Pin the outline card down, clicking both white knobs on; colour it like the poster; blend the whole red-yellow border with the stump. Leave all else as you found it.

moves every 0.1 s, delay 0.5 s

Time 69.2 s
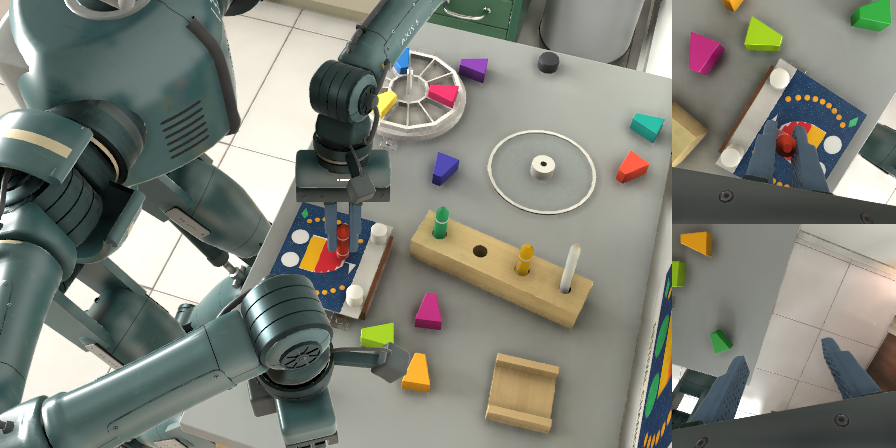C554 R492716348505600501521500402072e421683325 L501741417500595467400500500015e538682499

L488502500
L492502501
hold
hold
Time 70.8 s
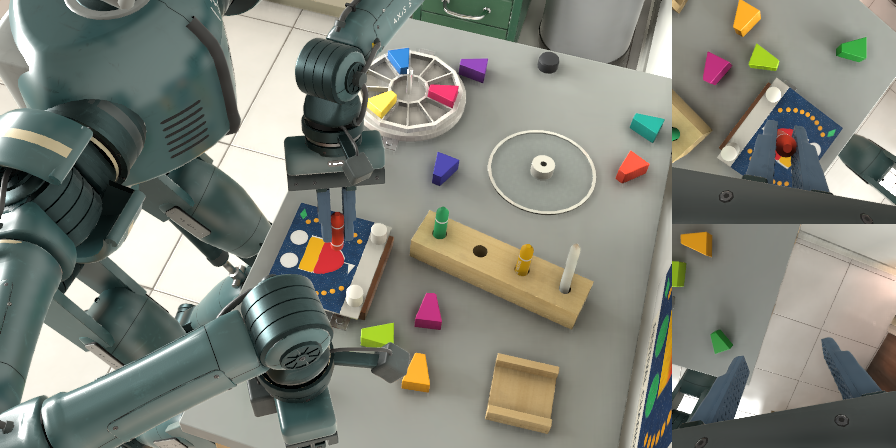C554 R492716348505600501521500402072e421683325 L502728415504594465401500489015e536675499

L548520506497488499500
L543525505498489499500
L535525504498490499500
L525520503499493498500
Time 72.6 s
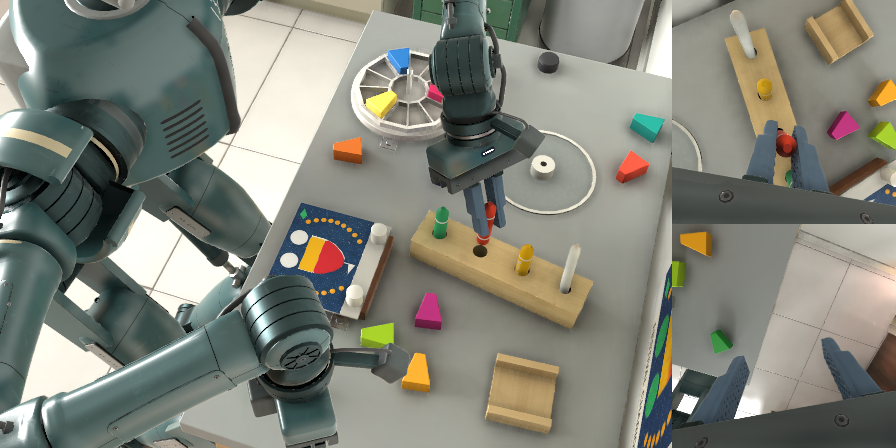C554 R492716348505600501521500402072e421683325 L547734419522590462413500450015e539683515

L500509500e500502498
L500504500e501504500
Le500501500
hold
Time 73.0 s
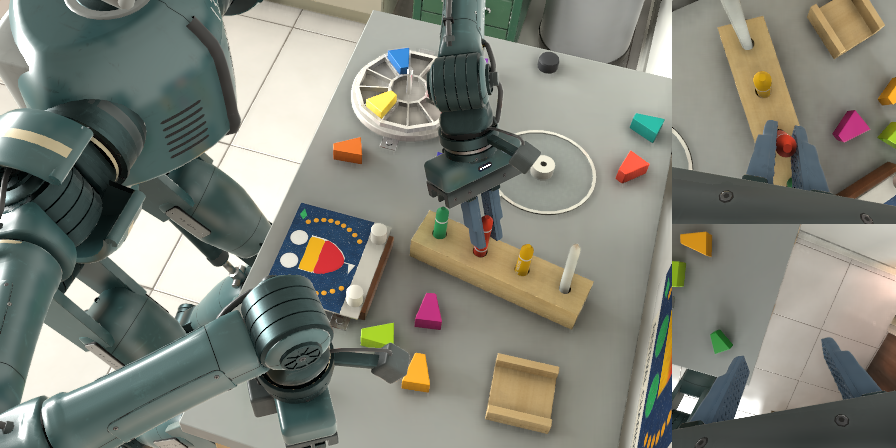C554 R492716348505600501521500402072e421683325 L547741419522590462413500450015e539687515

hold
L500500500500500500521
hold
hold
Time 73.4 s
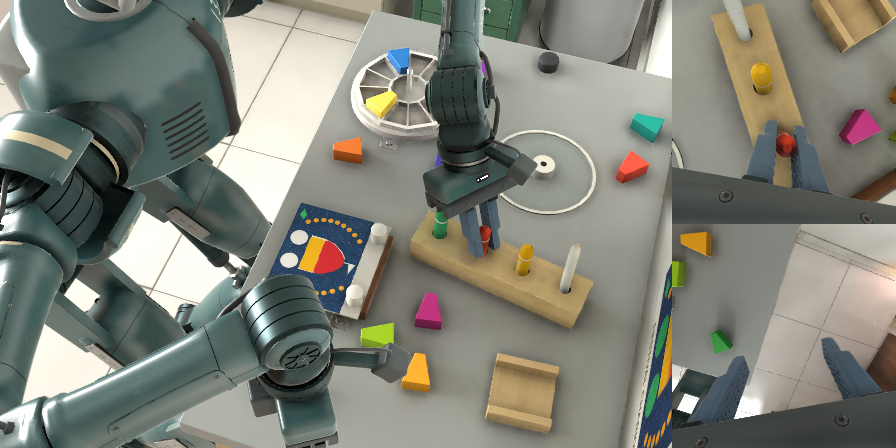C554 R492716348505600501521500402072e421682325 L547744419522590462413500450015e539687515

L500499500
hold
hold
L500500500
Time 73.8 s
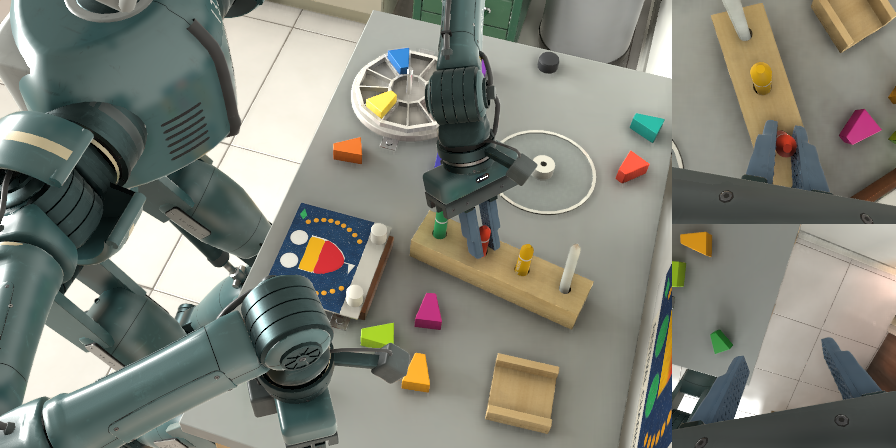C554 R492716348505600501521500402072e421683325 L547745419522590462413500450023e539687515

hold
hold
hold
L500496500
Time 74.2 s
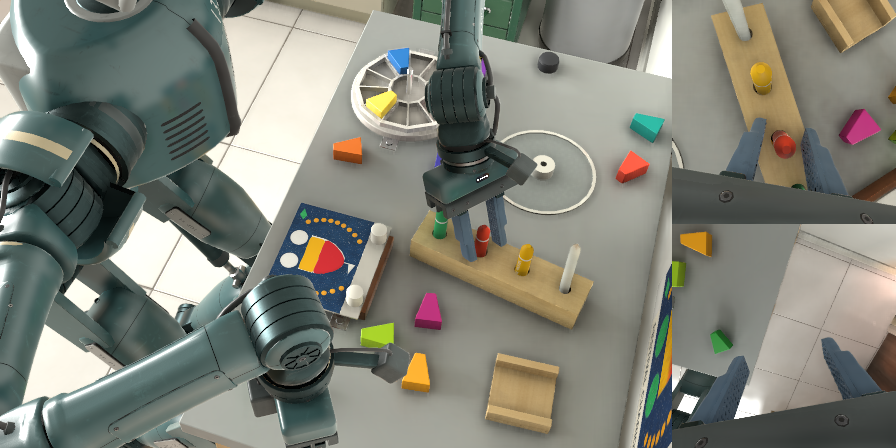C554 R492716348505600501521500402072e421683325 L547744419522590462413500450036e539687515

L500489500
L500479500
L499472501500500500503
L492471504
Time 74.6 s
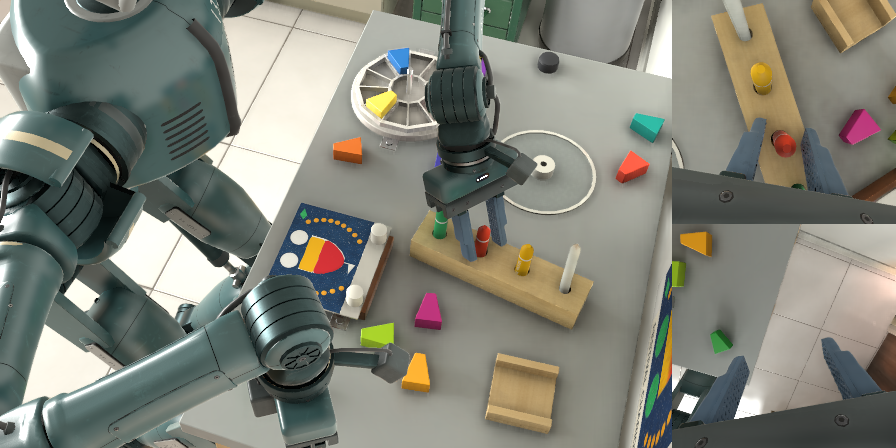C554 R492716348505600501521500402072e421683325 L547744419522590462413500450036e539687515

L485474509
L477485513
L474495515
L478501513
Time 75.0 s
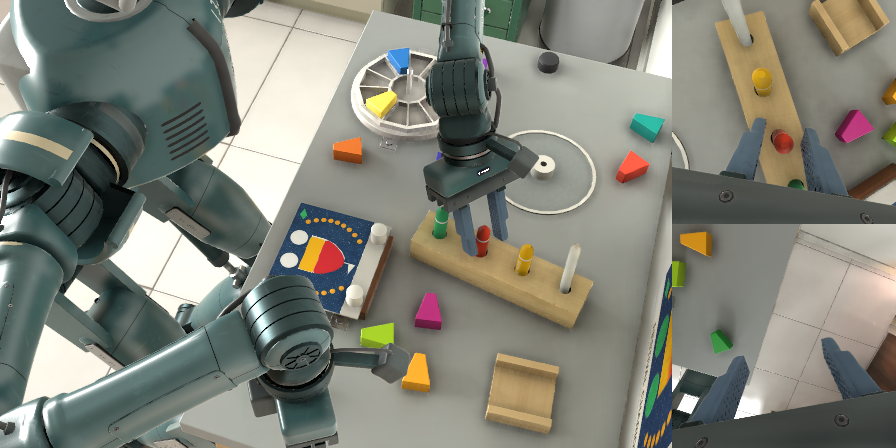C554 R492716348505600501521500402072e421683325 L547738419522590462413500450036e539684515

L486501508
L494501503
L498500501
hold
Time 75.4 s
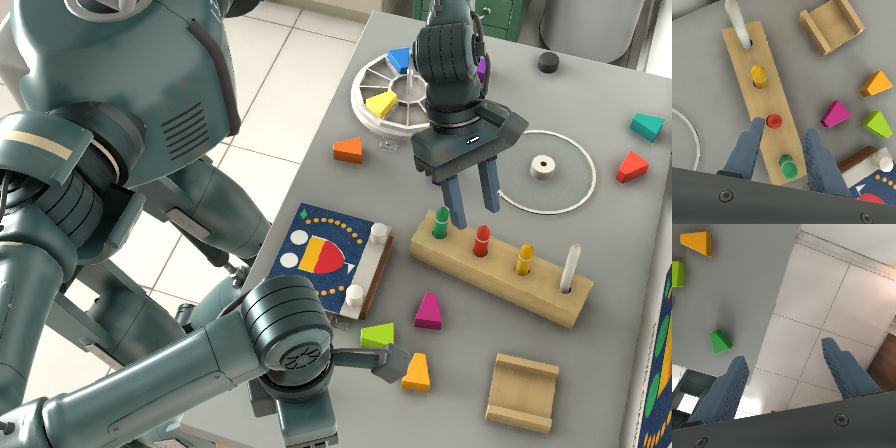C554 R492716348505600501521500402072e421683325 L540730423522590462413500450039e538680519

L500500500
hold
L501501500
L500505500
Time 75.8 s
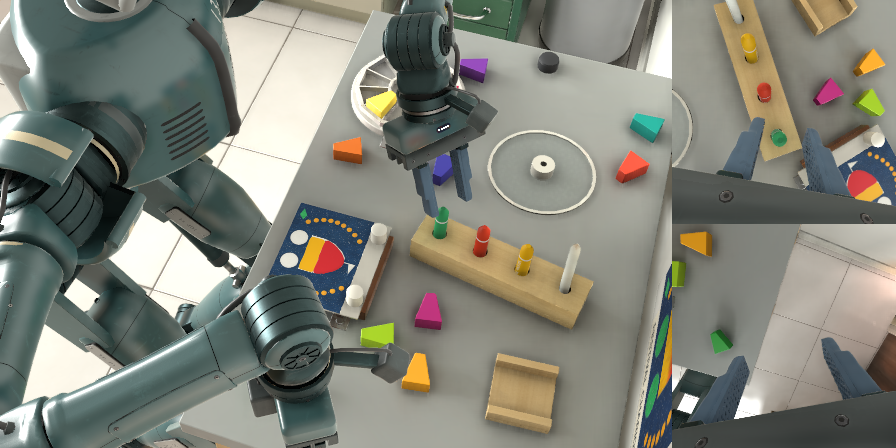C554 R492716348505600501521500402072e421683325 L535730426522590462413500450039e537680521

L500510500
L500517500e501503498
L500523500e502508499
L500526500e502512497
L500525500
L500517500
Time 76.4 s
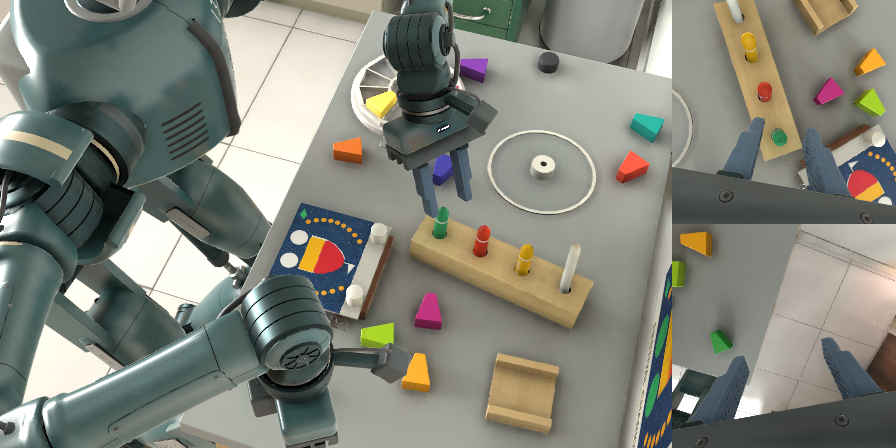C554 R492716348505600501521500402072e421683325 L535731426522590462413500450039e538681521

L500510500
L500504500
hold
L500500500500500500469
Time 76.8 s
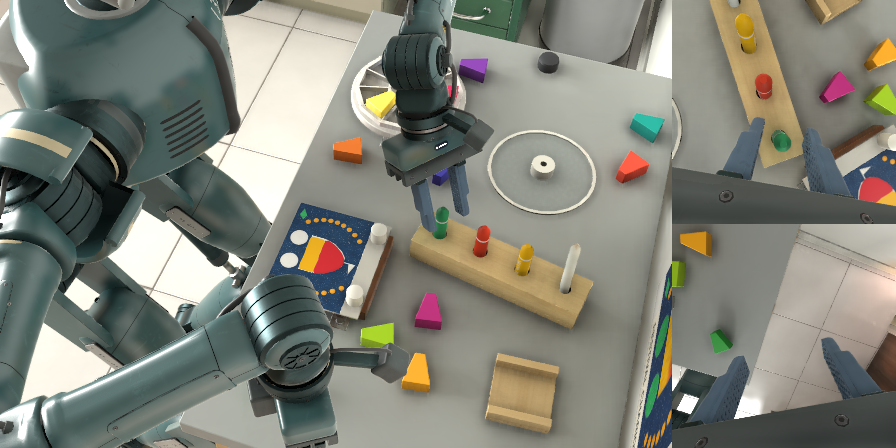C554 R492716348505600501521500402072e421683325 L535741426522590462413500450039e538685520

hold
hold
hold
hold
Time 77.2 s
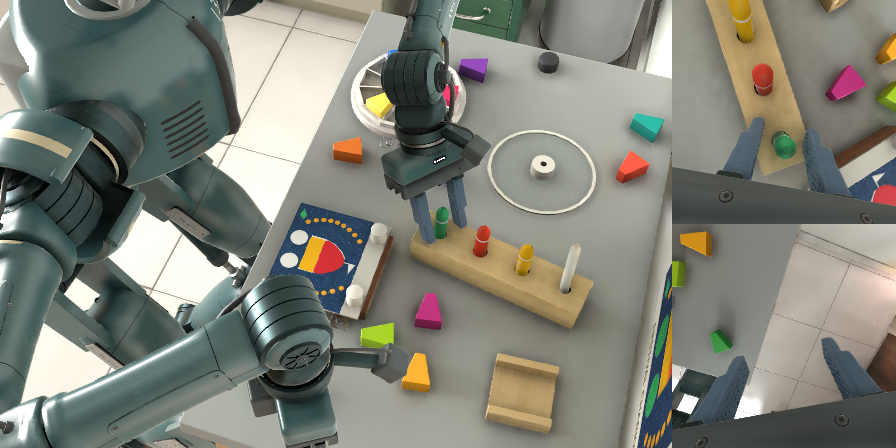C554 R492716348505600501521500402072e421683325 L535745426522590462413500450039e538687520

hold
hold
hold
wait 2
L500494500
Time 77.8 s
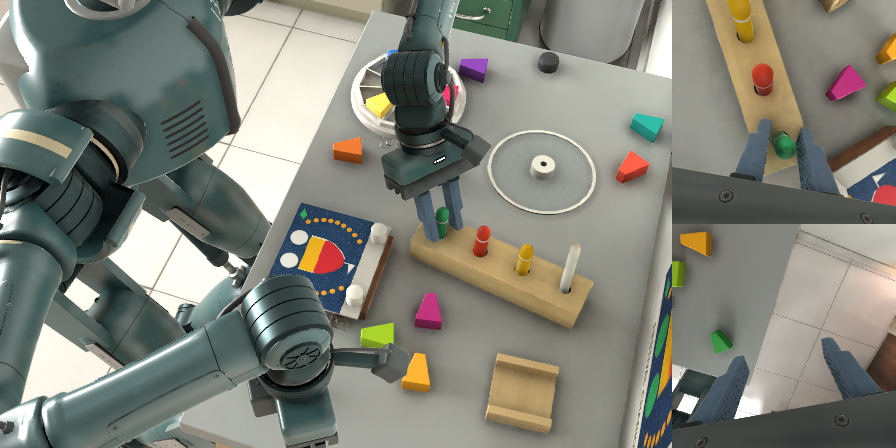C554 R492716348505600501521500402072e421683325 L535745426522590462413500450017e538687520

L500487500
L499475500
L496466499
L485463497501502500500
L472467495502504501500e497477488
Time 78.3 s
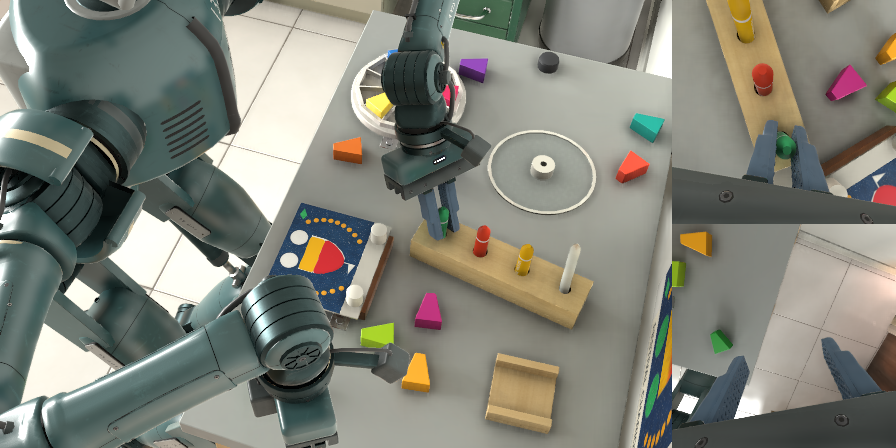C554 R492716348505600501521500402072e421683325 L535744426522590462413500450014e538686520

L459475493503506501500e497477481
L451484492503507502500e498483477
L447494491503508502500e498487471
L447500491503508502500
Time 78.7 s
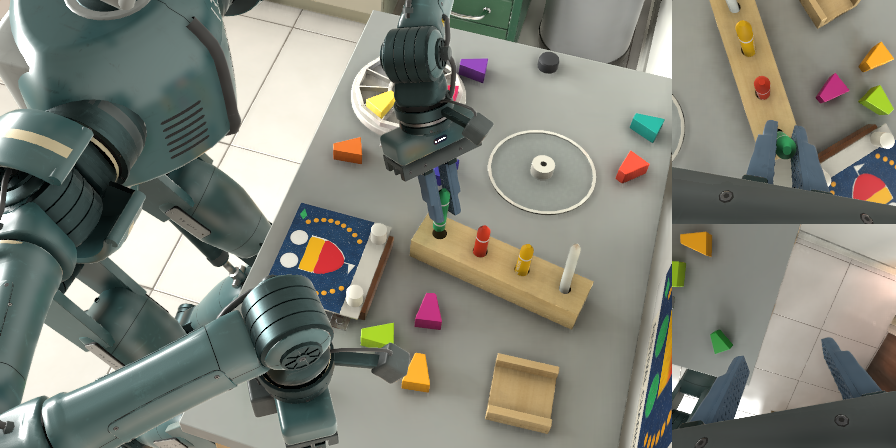C554 R492716348505600501521500402072e421683325 L532731426521590462413500451014e538680520

L447509492503508501500
L450517492503507501500
L456524493503507501500
L464525494503506502500
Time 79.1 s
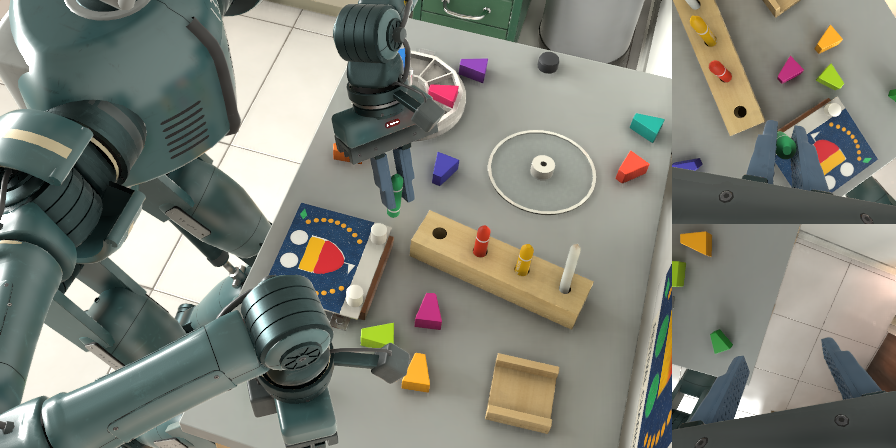C554 R492716348505600501521500402072e421683325 L513724423516592464409500459014e537672511

L475520497502505501500
L485513498501503501500
L493505499
hold
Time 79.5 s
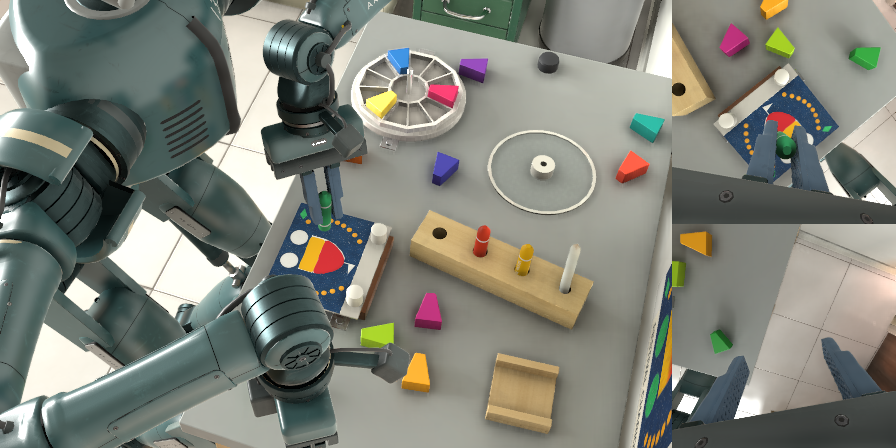C554 R492716348505600501521500402072e421683325 L492730420512594467405501469014e535672495

hold
L500506500
L500512499e499501497
L500515499501500499500e500504495
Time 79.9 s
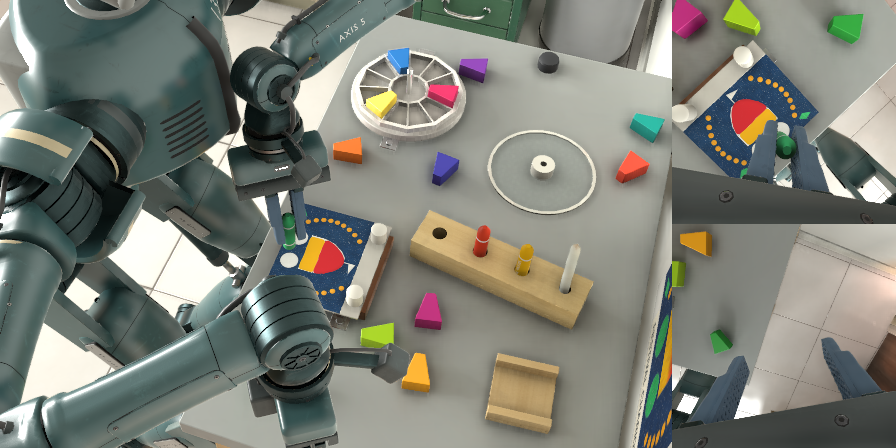C554 R492716348505600501522500402072e421683325 L485736419509594468404500474014e534674488

L500512499e501505496
L501508496500500500500e500505496
L503503493
L504503497
L504503504
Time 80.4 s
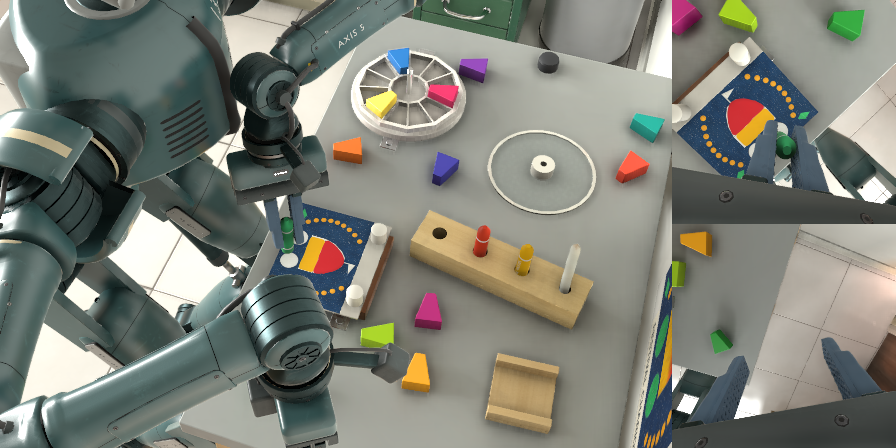C554 R492716348505600501521500402072e421683325 L485739418509594468404500474014e534675487

L503503508
L500503507
L496503505
L494503502
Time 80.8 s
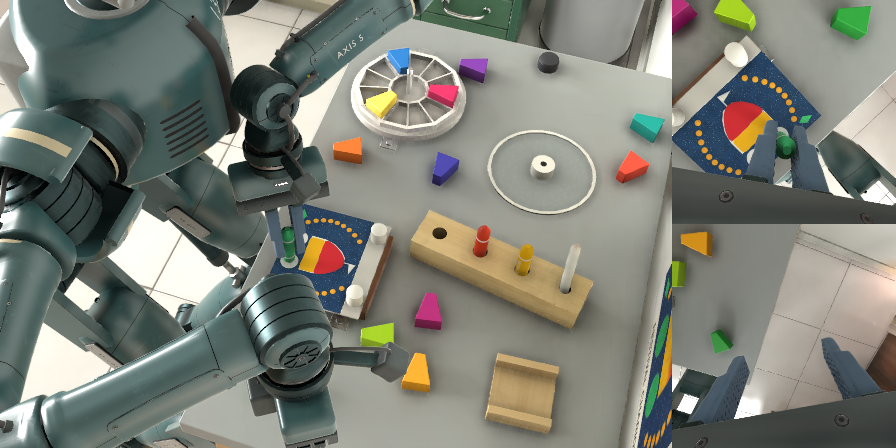C554 R492716348505600501521500402072e421683325 L485741417509595469404500474014e534676486

L493503499
L495503496
L498503494
L502503494
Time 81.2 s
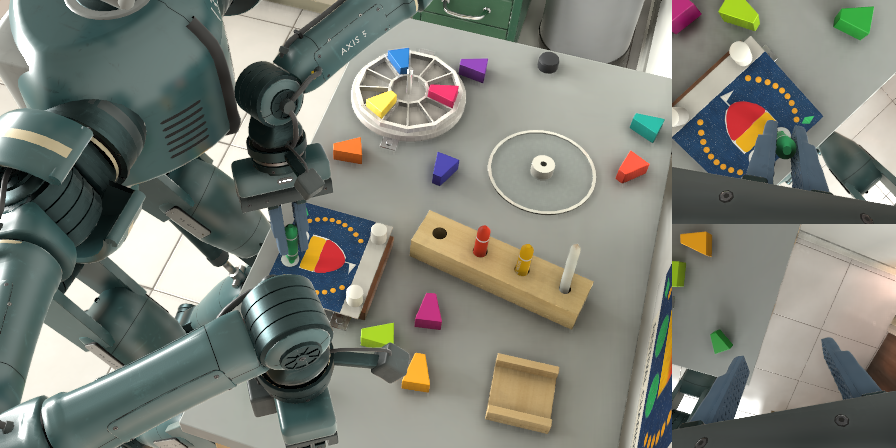C554 R492716348505600501521500402072e421683325 L486741419509594468404500474014e534676487

L504503495
L506503498
hold
hold
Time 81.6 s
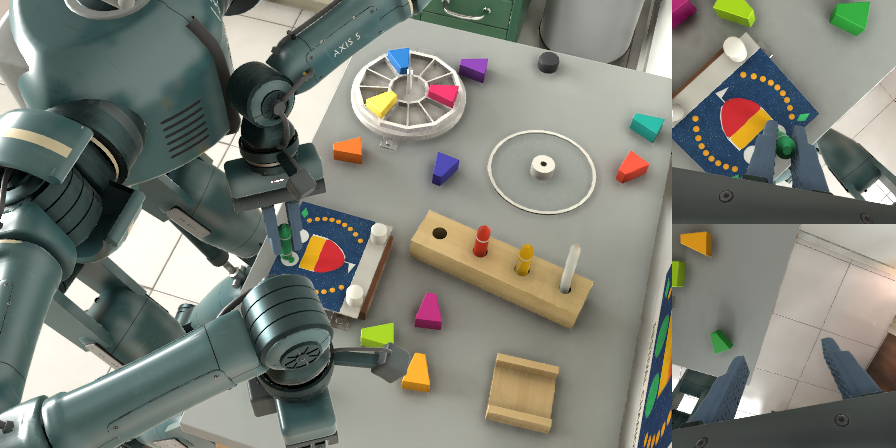C554 R492716348505600501521500402072e421683325 L484741418509595469404501474014e533676485

hold
L504503499
L506502500
L506502504
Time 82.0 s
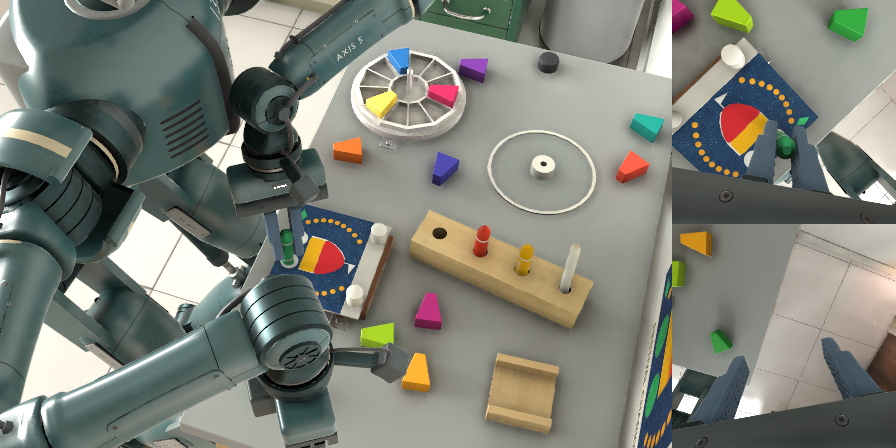C554 R492716348505600501521500402072e421683325 L485741416509595469403500474014e534677485

L504502508
L501502509
L499502509
L496502508
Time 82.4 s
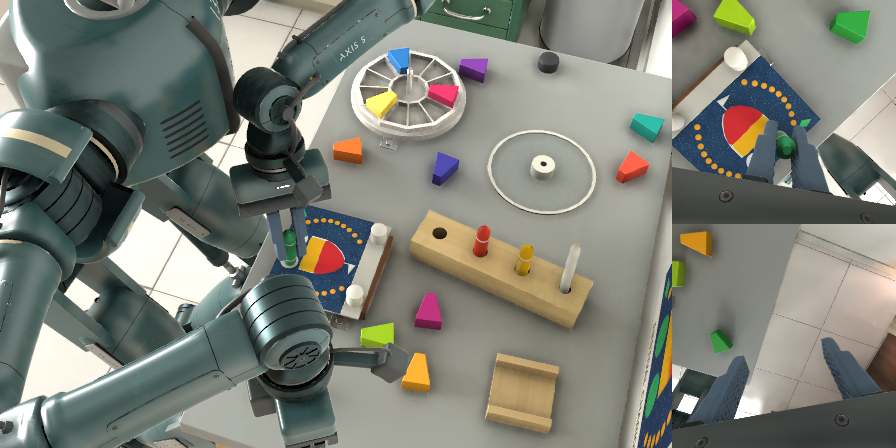C554 R492716348505600501521500402072e421683325 L486741416509595469403500474014e534677486

L494502506
L492502503
L491502500
L491502497
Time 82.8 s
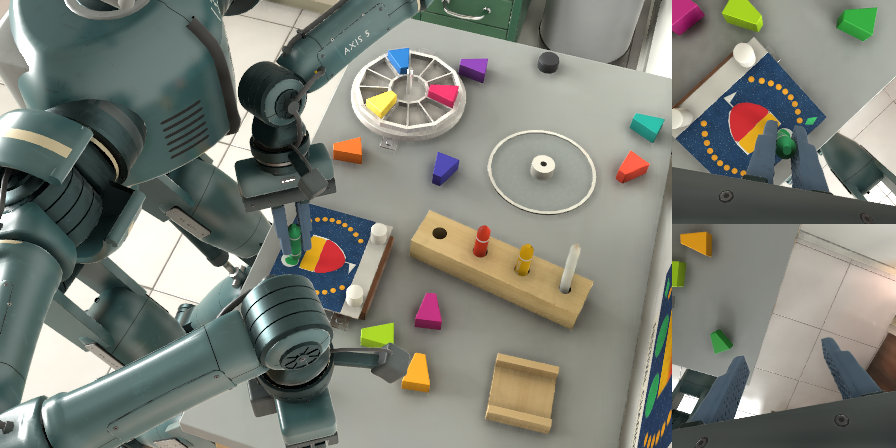C554 R492716348505600501521500402072e421683325 L487741419509594468404500474014e535677489

L493502494
L496502492
L499502492
L502502492
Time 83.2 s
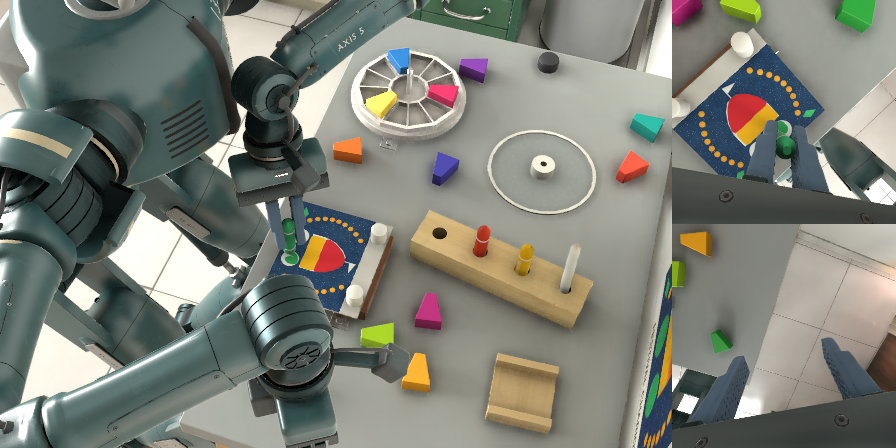C554 R492716348505600501521500402072e421683325 L484741421509594468404501474014e534676487

L504502493
L507502495
L508502498
L509502501
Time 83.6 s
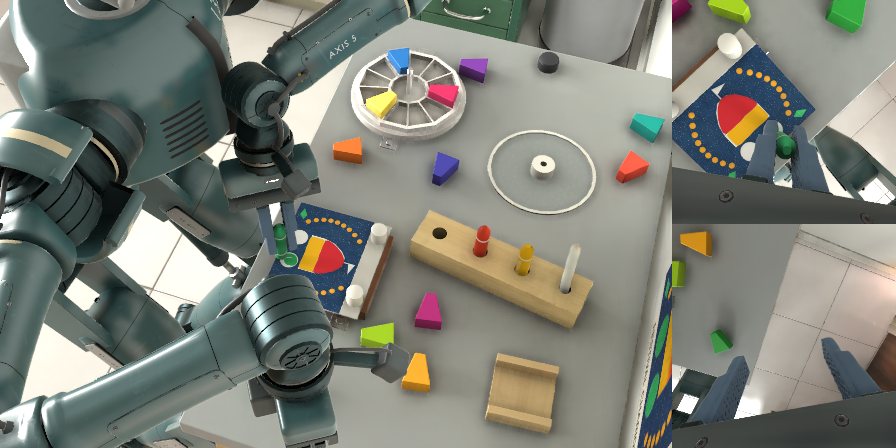C554 R492716348505600501521500402072e421683325 L482741418509595469404501474014e533676484

L509502504
L507502506
L504502507
L502498505e500494505
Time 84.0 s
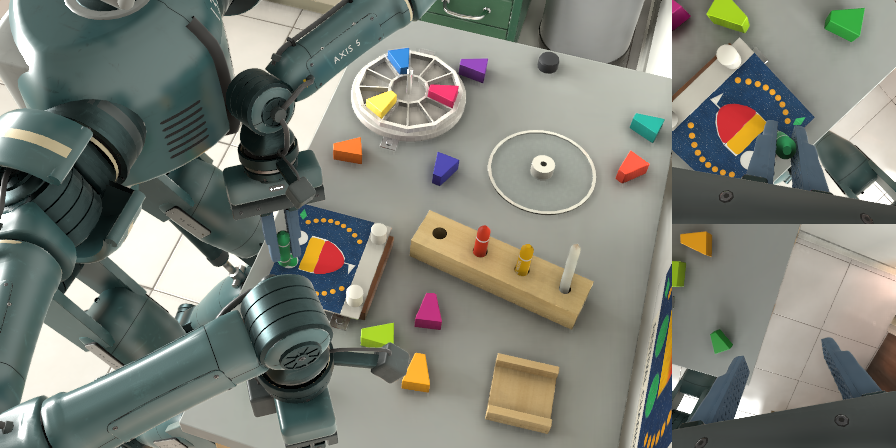C554 R492716348505600501521500402072e421683325 L484741416509595469403500474014e533677484

L501495505
L501493512
L501495520
L501499522
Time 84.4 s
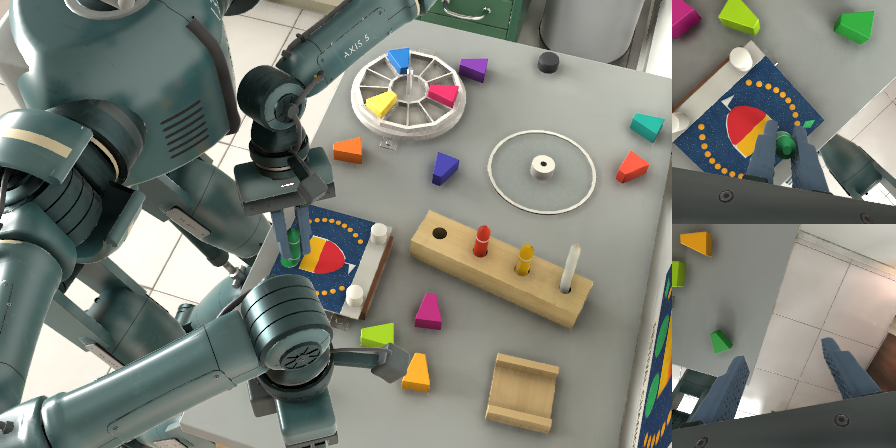C554 R492716348505600501521500402072e421683325 L487741418509594468403500474014e534677488

L501503519
L500507512
L500508504
L501505496
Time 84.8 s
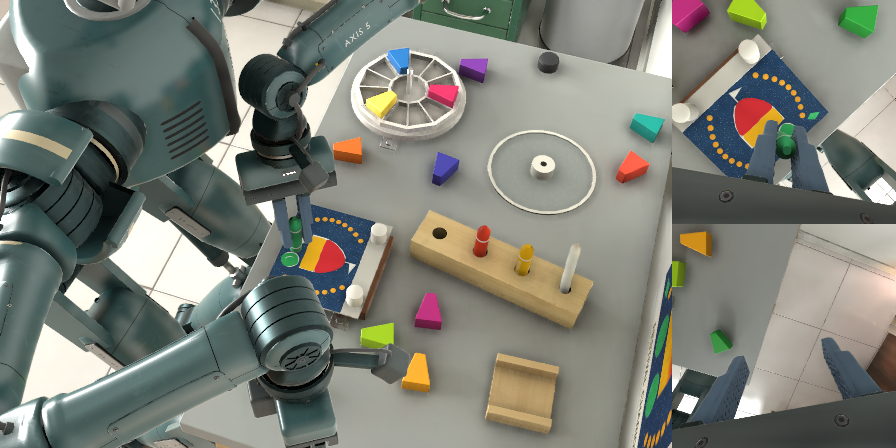C554 R492716348505600501521500402072e421683325 L487739423509595469404501474014e535675492

L503502492
L504502496
L504502503
L502502507
